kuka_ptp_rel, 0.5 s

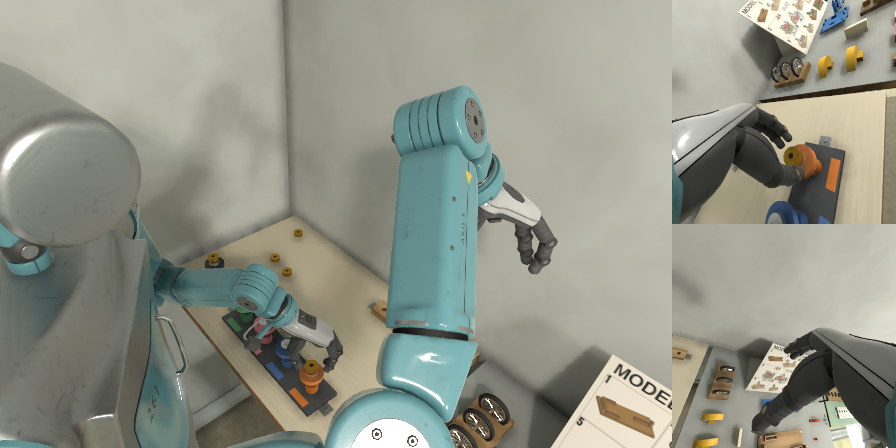R joints 102 6 -55 75 51 -108 53, 553 -30 1295, 0 0 -100, 100 0 0, 96, tips 15 -12 123, 21 106 124, 4 106 125. L joints 1 27 -25 132 7 -81 27, 371 171 890, 0 0 -100, -98 18 0, 40, tips 16 -18 124, 24 -73 125, 6 -73 125. Torso joints 371. Base. Camera 261 -415 1670, 19 79 -59, 98 -22 3

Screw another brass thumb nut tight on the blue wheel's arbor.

L: PTP_REL {A1 -3.99, A2 5.77, A3 12.51, A4 1.79, A5 6.43, A6 -0.48, A7 2.98}
L: GRIP(38.0)
L: SET_thumb({thumb_x 0.4, thumb_y -2.8, thumb_z 0.1})
